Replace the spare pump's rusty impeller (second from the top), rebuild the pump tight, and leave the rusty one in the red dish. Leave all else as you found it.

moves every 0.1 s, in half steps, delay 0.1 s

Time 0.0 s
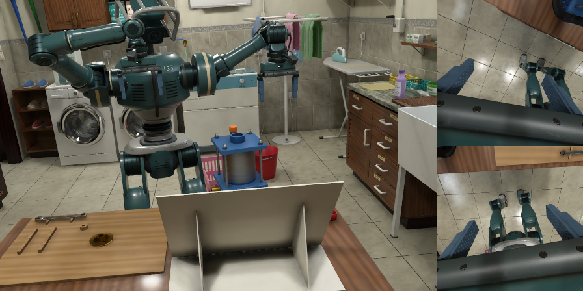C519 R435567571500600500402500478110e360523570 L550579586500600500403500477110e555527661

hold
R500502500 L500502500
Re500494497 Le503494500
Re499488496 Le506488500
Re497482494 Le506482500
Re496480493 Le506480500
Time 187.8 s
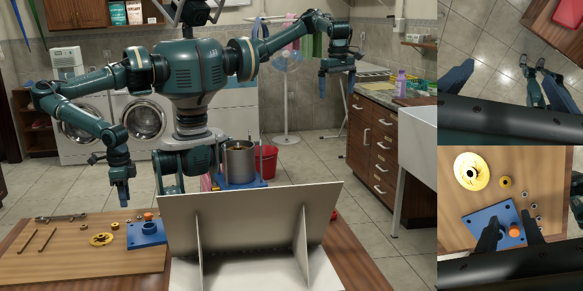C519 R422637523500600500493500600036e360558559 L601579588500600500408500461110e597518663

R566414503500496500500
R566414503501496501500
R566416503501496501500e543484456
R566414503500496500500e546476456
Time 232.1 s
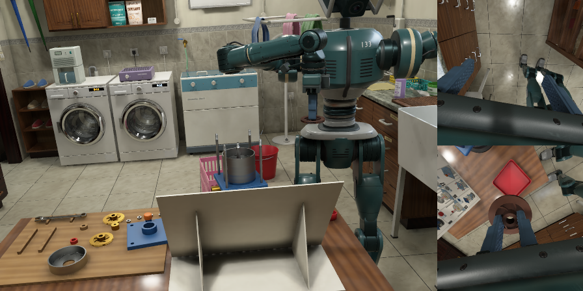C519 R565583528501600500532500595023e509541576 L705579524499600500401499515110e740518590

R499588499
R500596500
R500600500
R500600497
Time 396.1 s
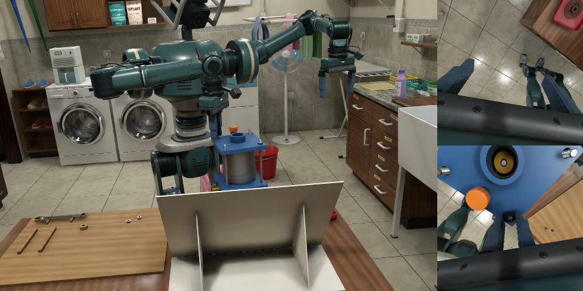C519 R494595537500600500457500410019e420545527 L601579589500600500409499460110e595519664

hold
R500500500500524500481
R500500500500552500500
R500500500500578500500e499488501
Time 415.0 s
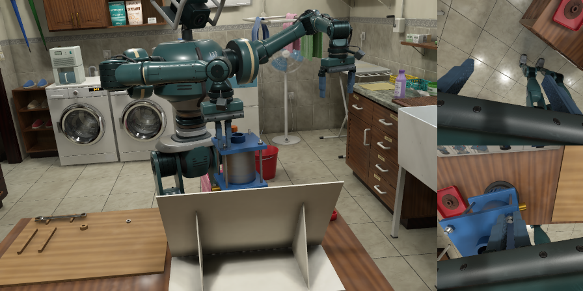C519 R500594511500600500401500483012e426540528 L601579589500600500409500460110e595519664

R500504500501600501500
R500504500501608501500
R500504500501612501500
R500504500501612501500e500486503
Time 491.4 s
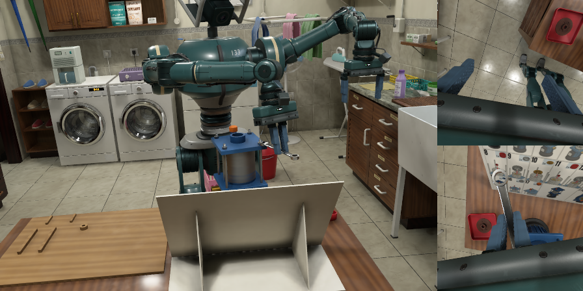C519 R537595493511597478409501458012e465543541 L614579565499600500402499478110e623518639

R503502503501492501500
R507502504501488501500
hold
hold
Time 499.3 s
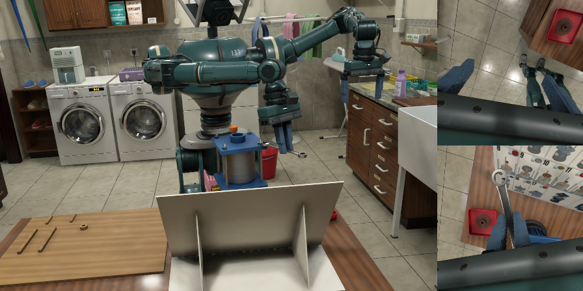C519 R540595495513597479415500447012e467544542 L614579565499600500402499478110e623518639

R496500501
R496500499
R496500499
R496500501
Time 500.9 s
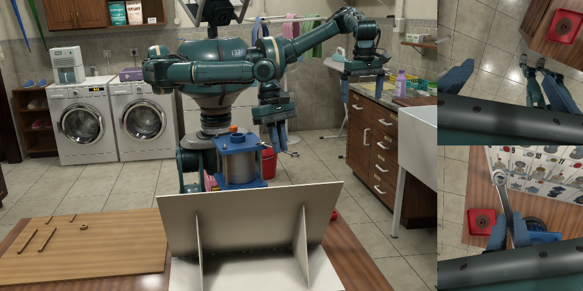C519 R537595496512597478411500454012e462543540 L614579565499600500402499478110e623518639

R462502487503546503500
R459502489500546503500
R459502492500546503500
R458502496501546504500
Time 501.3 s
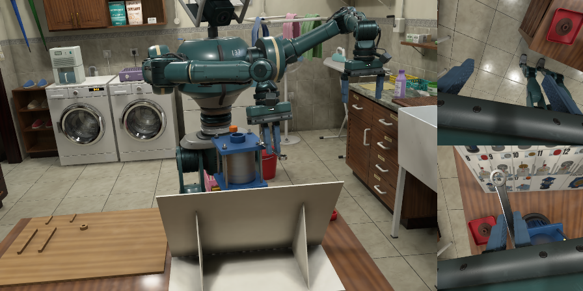C519 R531595494506597476402501480013e460542539 L615579565499600500402499478110e623518639

R456502498501546504500
R456502501503546503500
R456502503503546503500
R456500506501546504500
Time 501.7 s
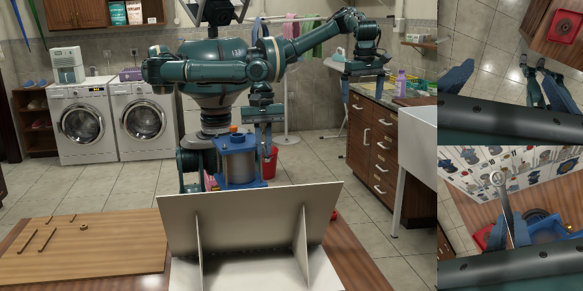C519 R525595493499597475400501508013e457541539 L615579565499600500402499478110e623518639

R457500511501546504500
R463500511501540504500
R469500511503530503500
R477500508503520503500
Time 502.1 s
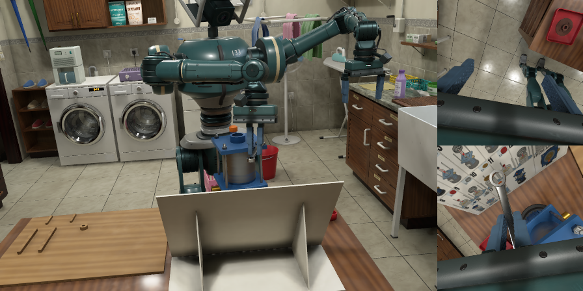C519 R519595494493597476406501533013e454540538 L615580564499600500402499478110e623518639

hold
hold
hold
R498502507503496503500
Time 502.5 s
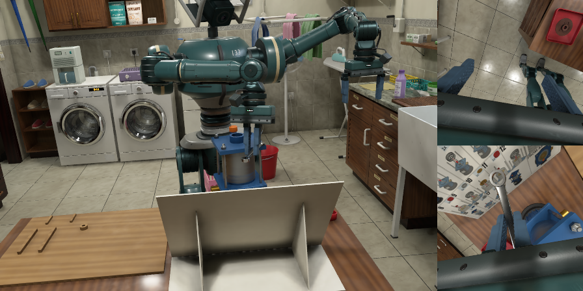C519 R517595494491597477408501539013e453540538 L615579564499600500402499478110e623518639

R508502503503486503500
R509502495501488501500
R509500486500490500500
R505492479
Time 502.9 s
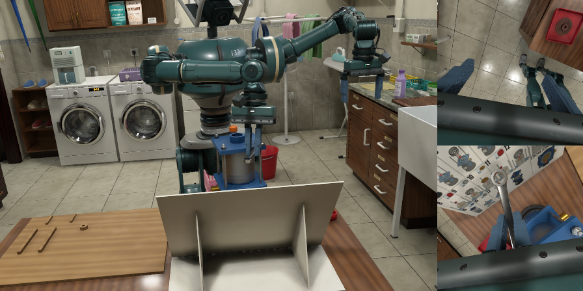C519 R518595493492597477405500532012e455541539 L614579565500600500402500478110e623518639

R502482482
R499464487
R494450494500502500500
R476458507500506500500
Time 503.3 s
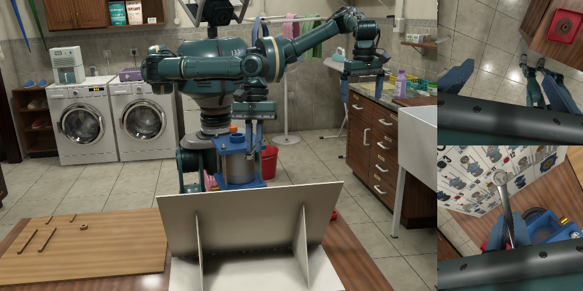C519 R518590489492597476405500531012e457539539 L614579565500600500402500478110e623518639

R452478519500510500500
R427492528501514499500
R413498537506516497500
R412500541507518499500
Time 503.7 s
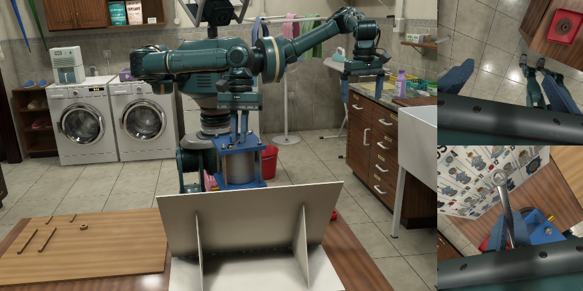C519 R506585494491597478408501538012e446535538 L614579565499600500402499478110e623518639

R417500538507518499500
R436500529507514499500
R457500519506508497500
R480500511504504499500
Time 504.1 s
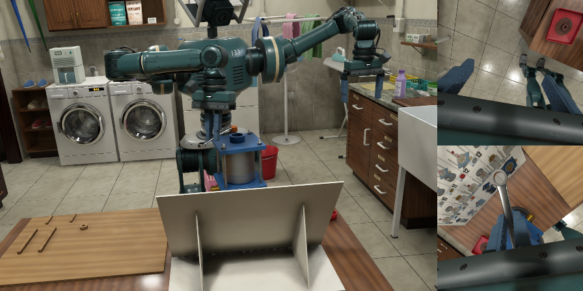C519 R491586501491598483412500548012e428535539 L614579565499600500402499478110e623518639

hold
hold
R500500500
R499500496
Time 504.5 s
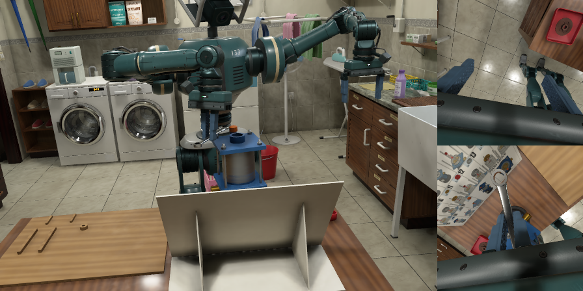C519 R489586502491598485413500549012e425536540 L614579565499600500402499478110e623518639

R496502479497500503500
R494504456494500503500
R491506436493502504500
R489510430493502504500
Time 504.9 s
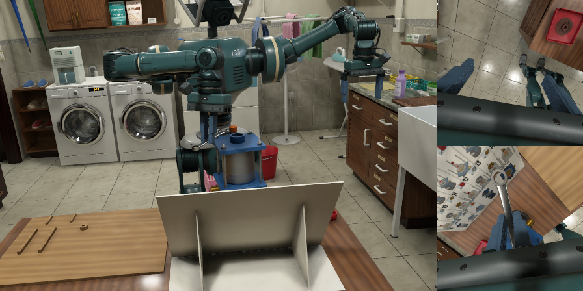C519 R488586496489598482413500549012e427536539 L614579565500600500402500478110e623518639

R491524445
R495536466497500500500
R500538489
R503530503
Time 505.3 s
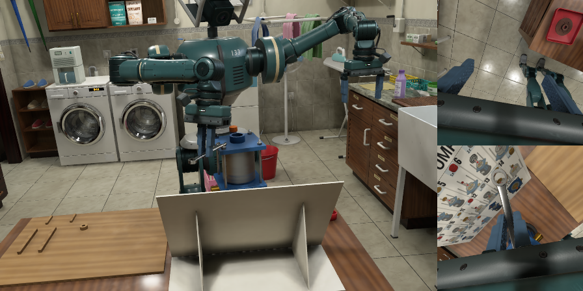C519 R486592485488597480414500550012e431539538 L614579565500600500402500478110e623518639

R501516507
R500504503
hold
hold
hold
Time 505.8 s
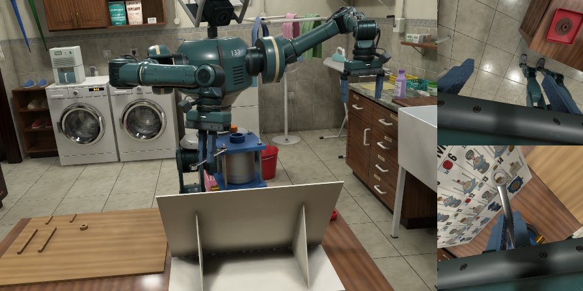C519 R487595486488597479413500550012e430541538 L614579565500600500402499478110e623518639

R501498504
R503500509
R501500510
R500500508
hold
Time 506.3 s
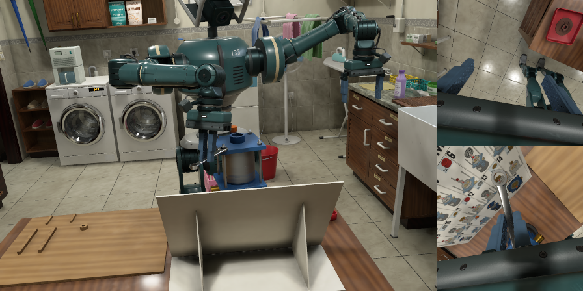C519 R487595487488597479413500550012e430541538 L614579565500600500402500478110e623518639

R499498504
R497498503
hold
R499500504500500500500
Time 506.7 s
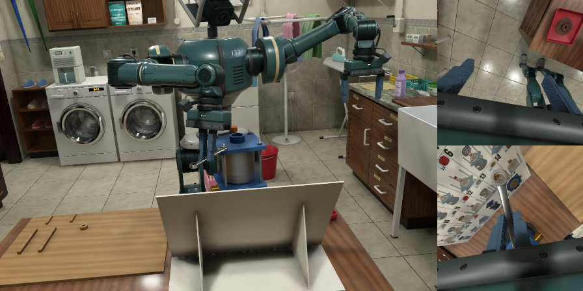C519 R487595488488597479414500550012e429541538 L614579565499600500402499478110e623518639

R500500506
R501500507
R503500509
R503498509
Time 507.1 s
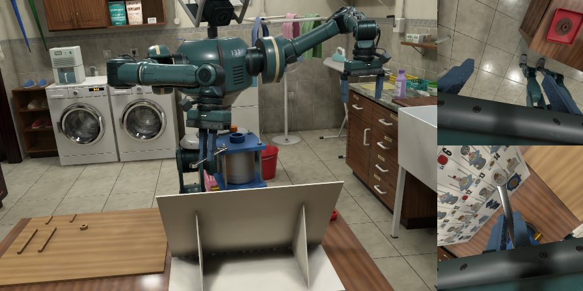C519 R487595489488597479414500551012e429541538 L614579565499600500402499478110e623518639

R503498506
R501500504
R501500501
hold
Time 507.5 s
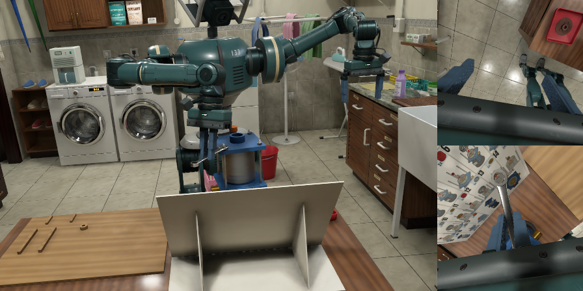C519 R487595491488597479414500551012e428540538 L614579565500600500402499478110e623518639

hold
R496500504500508500500
R489500508500516500500
R483500514500526500500
R478500518500534500500e487490504
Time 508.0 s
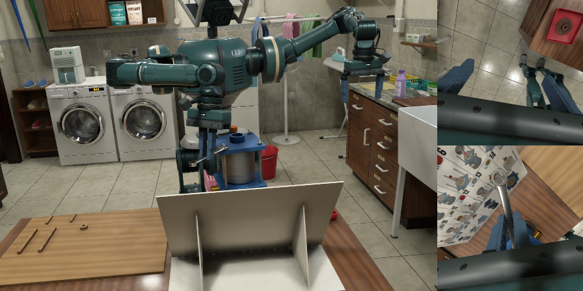C519 R486595491487597480417500555012e428540538 L614579565500600500402500478110e623518639

R478500521501536501500
R480500522501536501500
R481500524501536501500
R483500525501536501500
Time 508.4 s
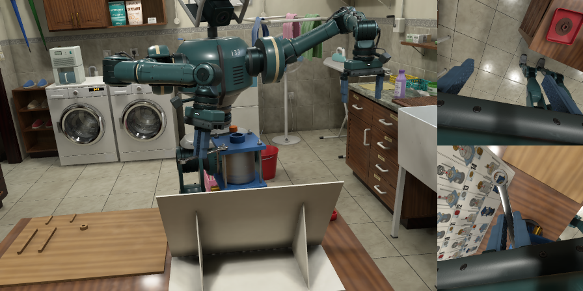C519 R482595495482597484434500575012e425539539 L614579565499600500402499478110e623518639

R484500527500538500500
R485500528500538500500
R487500529501538501500
R490500530501538501500
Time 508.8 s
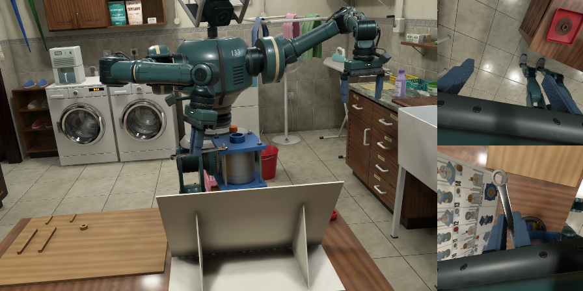C519 R478595500478597489456500590012e423539539 L614579565499600500402499478110e623518639

R491500531501538501500
R492500532501538501500
R495500532501538501500
R497500534503538500500
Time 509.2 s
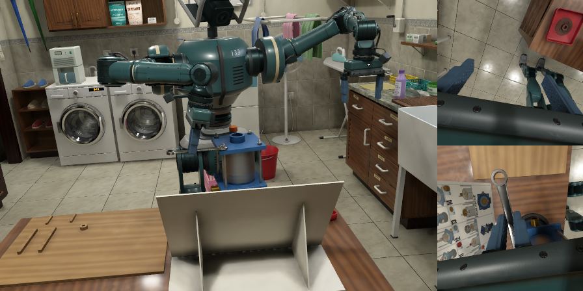C519 R476595506476597495482500598012e421539540 L614579565500600500402500478110e623518639

R499500534503540500500
R501500535503540500500
R504500535503540500500
R505500534503540500500
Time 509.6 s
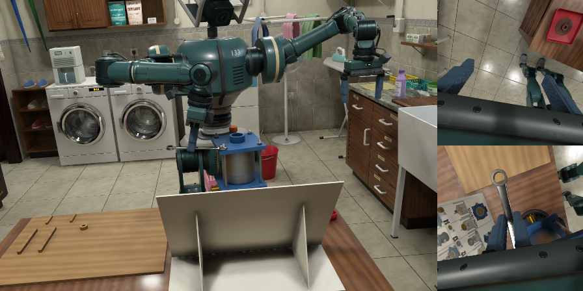C519 R476595512476597502510501600012e420539540 L614579565500600500402500478110e623518639

R508500534503540500500
R511498534503540500500
R512500533503540500500
R515500533501540499500
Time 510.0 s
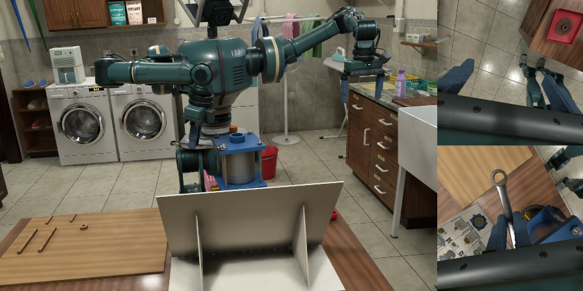C519 R477595518477597508536500593012e419540540 L614579564500600500402500478110e623518639

R518500533501542499500
R519498531503540500500
R518498527503534500500
R515500521501526499500
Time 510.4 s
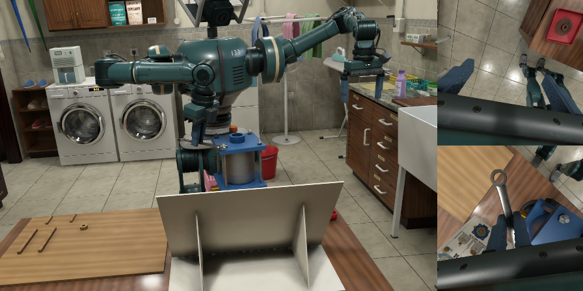C519 R480595524480597514559501581012e420540540 L614579564500600500402500478110e623518639

R511500514501516499500
hold
hold
R500500500501496499500
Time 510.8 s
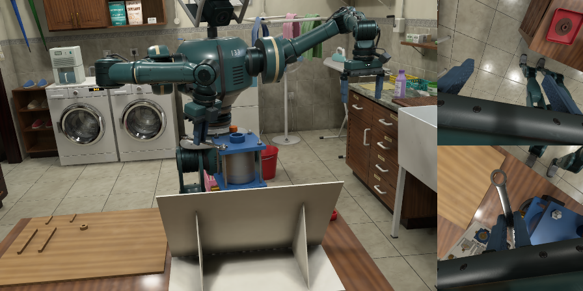C519 R481595526482597516567501575012e420540540 L614579564500600500402500478110e623518639

R493500496501486499500
R486500497501486499500
R482498501500490500500
R480492505
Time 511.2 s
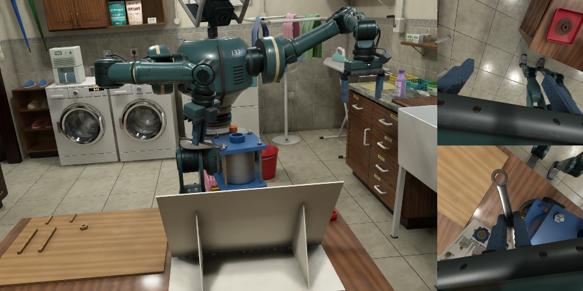C519 R479595525481597515562500579012e419540540 L614579565499600500402499478110e623518639

R481484507e484488507
R489468505e489472508
R494454506500496500500e494454511
R502460520499478499500e500462508
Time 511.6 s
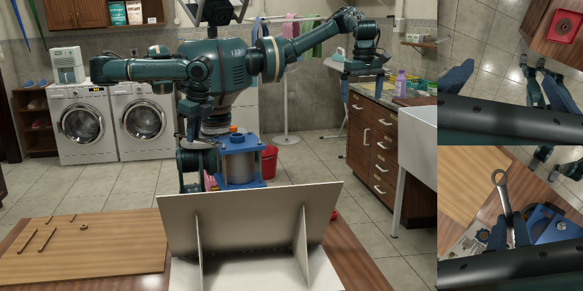C519 R476591526481597514560500580012e415537542 L614579565500600500402499478110e623518639

R512474538497458497500e500478506
R519488554499444496500
R523498561500436494500
R520502550499446493500
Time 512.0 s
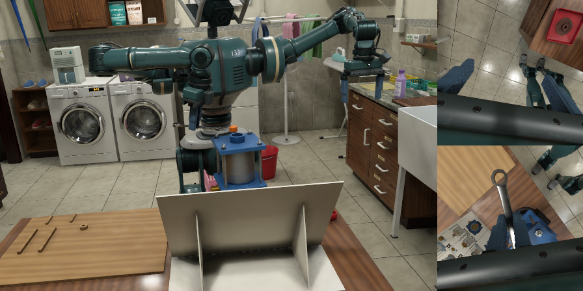C519 R478585534480598508535500594012e415532543 L614579565499600500402499478110e623518639

R515502536499462493500
R507500519500482497500
hold
hold
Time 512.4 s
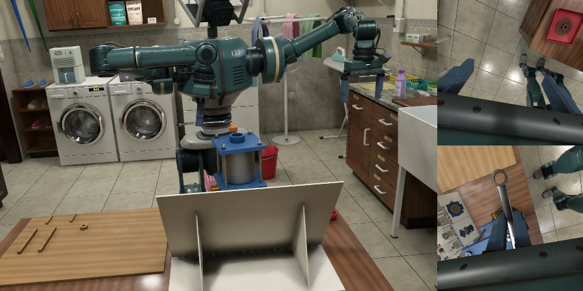C519 R481586542482598501506500600012e416532543 L614579565500600500402499478110e623518639

R500500500500500500500
R497500500
R480502494500500503500
R459504487501500507500
R440506480501502510500
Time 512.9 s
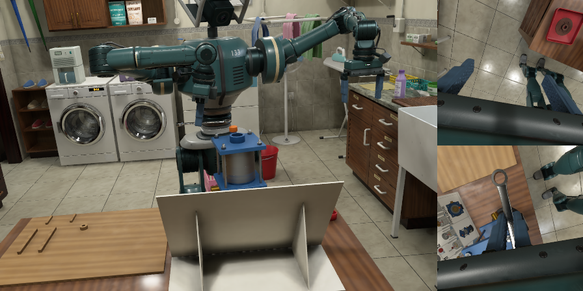C519 R480586542481598501506500600012e415532543 L614579565499600500402499478110e623518639

R434510478500502508500e454492522
R448524483500502506500e464486521
R472534491e477500511
R493536496
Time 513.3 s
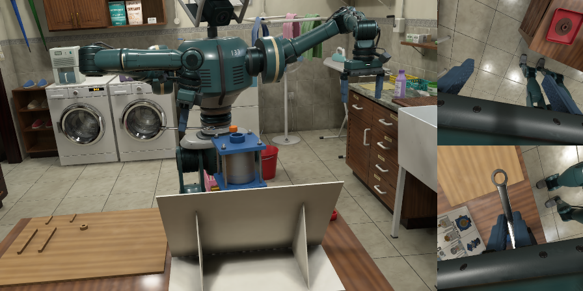C519 R467589538476597502507500600012e406531547 L614579565500600500402500478110e623518639

R504528499500502500500
R506516500
hold
hold
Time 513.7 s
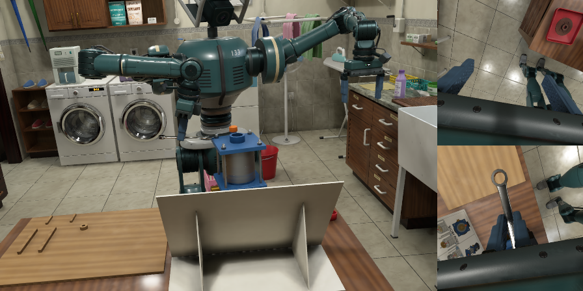C519 R466595537475597502508500600012e406534547 L614579565499600500402499478110e623518639

R501500501
R504500501
R508500503
R510500502
R507500502
